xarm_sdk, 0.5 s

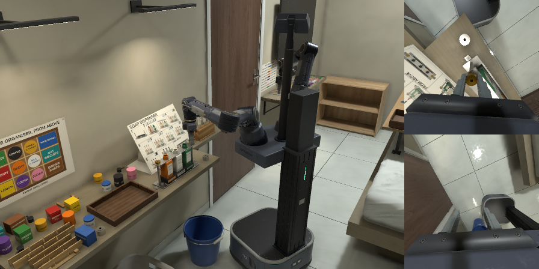R 401 -440 196, 0 0 -100, -100 -4 0, 55. L 194 497 151, 0 0 -100, -93 37 0, 25. Base. Camera -1305 1409 982, 76 -50 -41, -56 -83 -2
right.set_servo_cartesian([401.3, -439.7, 196.4, -179.9, 0.2, -87.5])
right.set_gripper_position(426)
left.set_servo_cartesian([193.6, 496.5, 151.0, 179.9, 0.0, -111.7])
left.set_gripper_position(193)
base.move(0.0, 0.0, 0.0)

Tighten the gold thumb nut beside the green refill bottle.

right.set_servo_cartesian([401.3, -439.7, 196.5, -179.9, 0.2, -87.5])
left.set_servo_cartesian([193.8, 497.8, 151.0, 179.8, 0.0, -111.5])
left.set_gripper_position(286)
base.move(0.2, 0.0, 0.0)
